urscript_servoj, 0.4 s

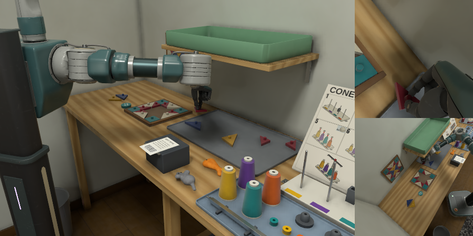R joints 80 79 -94 100 55 -49 53, 554 -425 64, 1 -1 -100, 96 -28 1, 1, tips 15 35 124, 16 57 126, 6 45 63, -10 42 56, -22 42 51. Torso joints 657. Base. Camera -732 -727 558, 88 28 -39, 29 -96 -3
servoj([1.3986, 1.3787, -1.6477, 1.7499, 0.9547, -0.8608, 0.9178])
rq_move(252)
set_thumb([0.015, 0.035, 0.124])
set_index([0.016, 0.057, 0.126])
set_middle([0.006, 0.045, 0.063])
set_ring([-0.010, 0.042, 0.056])
set_little([-0.022, 0.042, 0.051])
set_torso([0.657])
set_base([0.000, 0.000, 0.0000])

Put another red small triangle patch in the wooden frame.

servoj([1.5563, 1.1870, -1.8216, 1.7090, 1.1430, -0.7276, 0.6070])
rq_move(255)
set_thumb([0.016, 0.043, 0.121])
set_index([0.017, 0.049, 0.122])
set_middle([0.006, 0.045, 0.062])
set_torso([0.656])
